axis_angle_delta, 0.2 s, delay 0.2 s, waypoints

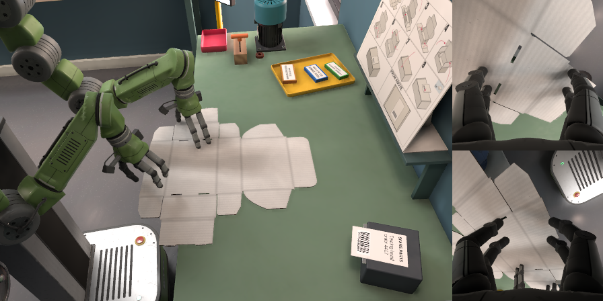R 328 -63 874, 25 -5 -97, -78 58 -23, 75, tips 19 -48 147, 18 43 147, -18 43 147, -18 -42 147. L 462 146 834, 1 0 -100, -36 93 0, 126, tips 18 75 146, 18 -75 146, -18 -74 147, -18 74 146. Base. Camera 505 -746 1633, 5 69 -72, 99 -15 -8

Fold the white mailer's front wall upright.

right position: 0.0 3.7 -1.7; rotation: -0.28 -0.19 0.94 17.0; gripper: 8.0; thumb: 0.0 0.0 0.1; index: 0.0 0.5 0.0; middle: 0.0 0.5 0.0; ring: 0.0 -0.6 0.0
left position: -0.4 0.1 -1.6; rotation: -0.01 0.85 0.53 1.0; gripper: 11.9; thumb: 0.1 -0.8 0.3; index: 0.0 1.0 0.3; middle: 0.0 0.5 0.2; ring: 0.0 -0.2 0.1
base: 0.0 0.0 0.0
